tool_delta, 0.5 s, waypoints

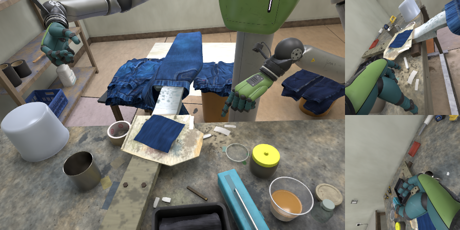R -286 223 522, 84 1 -54, -49 43 -76, 28, tips 15 25 124, 23 68 125, 7 68 125, -10 40 66, -21 39 60. L 169 495 532, -13 99 -5, 92 14 37, 71, tips 18 11 124, 15 -106 123, 6 -43 77, -10 -40 67, -22 -39 62. Camera 1393, -7 68 73, 99 11 0

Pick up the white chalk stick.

R500500500500500500501t500499500i500499500m500500500r500500500l500500500 L500487501500499476474t497486501i500525489m500500497r500500499l501500498
